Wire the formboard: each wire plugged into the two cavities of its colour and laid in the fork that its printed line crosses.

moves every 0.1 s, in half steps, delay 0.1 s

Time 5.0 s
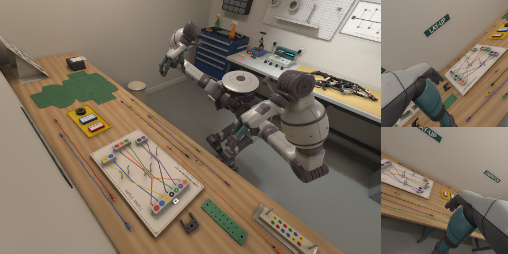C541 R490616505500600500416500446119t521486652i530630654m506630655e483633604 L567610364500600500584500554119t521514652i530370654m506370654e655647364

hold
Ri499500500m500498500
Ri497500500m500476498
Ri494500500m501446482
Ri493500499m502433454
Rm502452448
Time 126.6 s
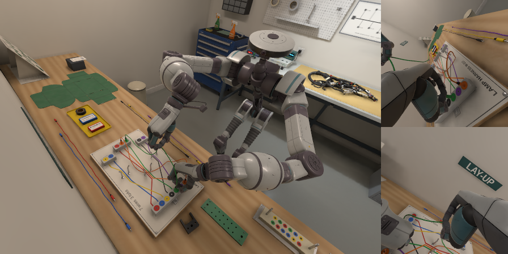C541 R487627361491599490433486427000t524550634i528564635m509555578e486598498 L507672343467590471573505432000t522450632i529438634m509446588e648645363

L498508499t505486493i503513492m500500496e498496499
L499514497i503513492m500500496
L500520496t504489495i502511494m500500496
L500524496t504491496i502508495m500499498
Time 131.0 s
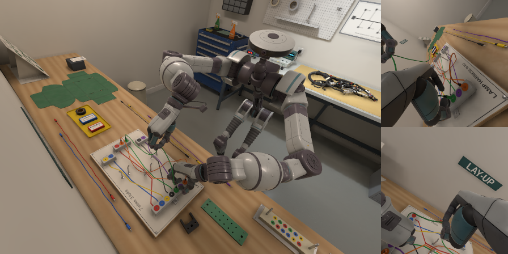C541 R487627361491599490433486427000t524550634i528564635m509555578e486598498 L507672343471593476573506432010t524463634i526420636m508446593e644643364

Lm501500499
hold
Lt500499500i500502500
Lt501496500i501505500
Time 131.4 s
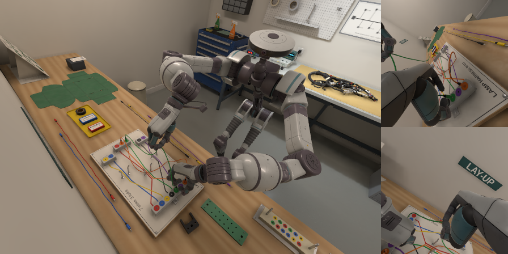C541 R487627361491599490433486427000t524550634i528564635m509555578e486598498 L507673343471593476573506432009t524463634i526420636m509446592e644644364

Li501505500
Lt500496500i501505500
Li501505500
Lt500497500i501505500
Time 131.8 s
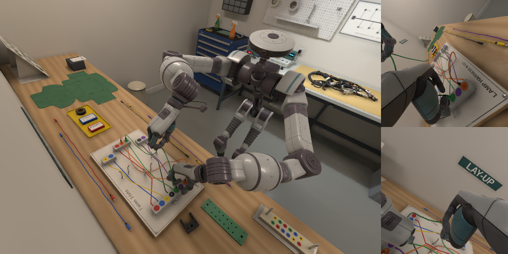C541 R487627361491599490433486427000t524550634i528564635m509555578e486598498 L507673343471593476573506432002t524458634i527427636m509446592e644644364

Lt500497500i500505500
Lt500496500i500505500
Lt500496500i500505500
Lt500495499i501505499
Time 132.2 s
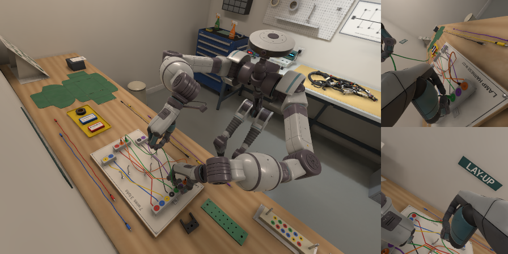C541 R487627361491599490433486427000t524550634i528564635m509555578e486598498 L507673343471593476573506432000t524454634i527433636m509446592e644644364

Lt500495499i500500499m499500501
Lt501496497i501505497m499500500
Lt502488493i503513492m500500497
Lt503481488i504521487m500501496
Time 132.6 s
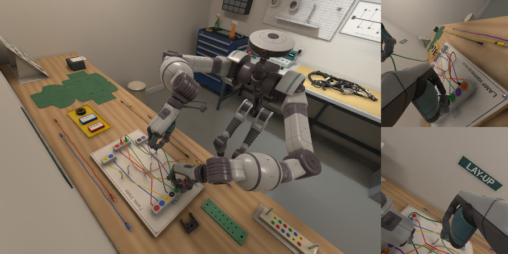C541 R487627361491599490433486427000t524550634i528564635m509555578e486598498 L507673343471593476573506432000t524453634i527433636m508446592e644644364

Lt504478486i505522485m500500496
Lm500500496
Lt504477486i505522485m500500496
L501504498m500500496
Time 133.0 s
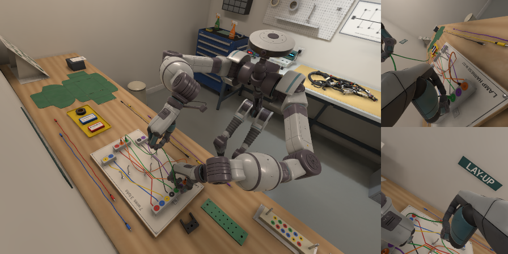C541 R487627361491599490433486427000t524550634i528564635m509555578e486598498 L507672343471593476573506432000t524453634i528433636m509446586e644644364

L501510498m500500496
L501516498
L499522497m500500496
L500526496e503504499
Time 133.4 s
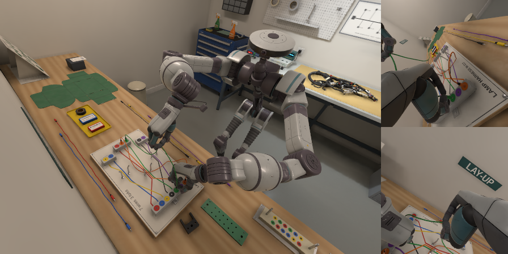C541 R487627361491599490433486427000t524550634i528564635m509555578e486598498 L507673343470592476573506432000t524453634i527433636m509446582e644644364

L500532496
L501536494t504477486m500499498
L501542494
L501546494
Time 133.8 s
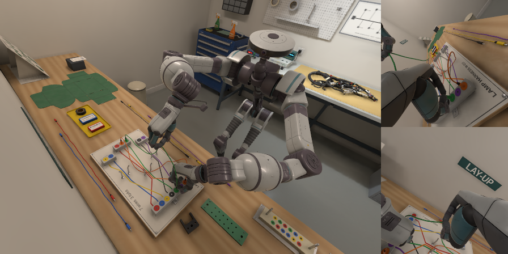C541 R487627362491599489433486427000t524550634i528564635m509555578e486598498 L507673343470592476573506432000t524453634i527433636m509445579e645644364

L501552494
L500546491
hold
hold
hold
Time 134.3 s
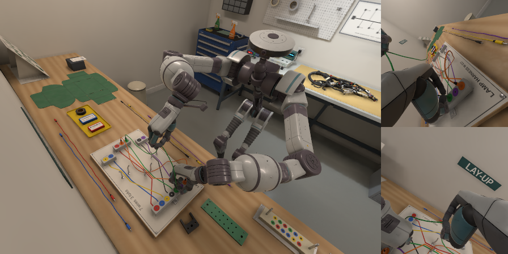C541 R487627362491599489433486427000t524550634i528564635m509555578e486598498 L507675343470592476573506432000t523453633i527432636m509445579e645645364

L501526489m500499500
L501516489t504483490i504517489m500500502
L503506490t502497497i501502496m500500507
L504496493t501508500i499490499m500501513
L504490493t502511500i499488499
